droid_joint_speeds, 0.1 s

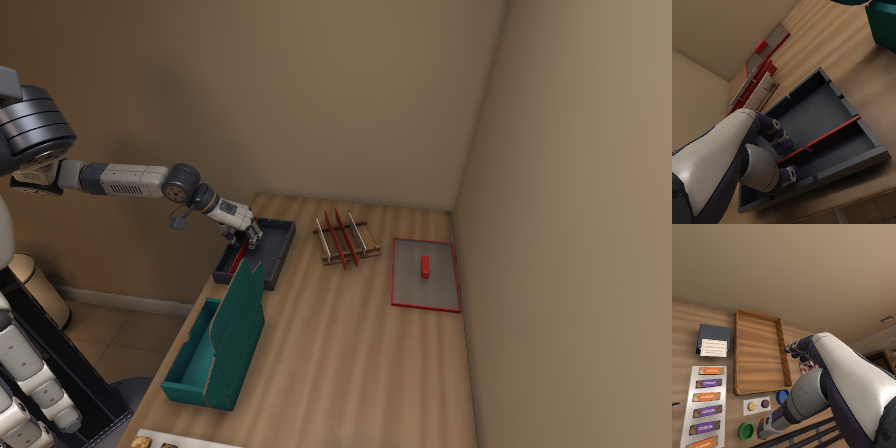R joints 125 6 -96 91 -92 84 -95, 513 90 457, 0 0 -100, 100 0 0, 96, tips 15 -12 123, 21 106 124, 4 106 125, -13 107 122, -28 104 102. L joints -55 -1 51 131 32 -50 1, 133 508 42, -4 11 -99, -80 -60 -4, 22, tips 15 -28 124, 23 -66 125, 6 -65 125, -10 -41 62, -22 -39 57. Torso joints 759. Base. Camera 778 139 721, -50 57 -65, 75 66 0

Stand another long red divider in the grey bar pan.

[0.00, 0.00, 0.00, 0.00, 0.00, 0.00, 0.00, 0.00, 0.000, 0.000, 0.000, 0.000, 0.000, 0.000, 0.000, 0.000, 0.000, 0.000, 0.000, 0.000, 0.000, 0.000, 0.000, -0.04, 0.02, 0.06, 0.10, 0.05, -0.08, 0.05, 0.76, 0.000, 0.000, 0.000, 0.000, 0.000, 0.000, 0.000, 0.000, 0.000, 0.001, 0.000, 0.016, 0.000, 0.000, 0.000, 0.000, 0.000, 0.000, 0.00]
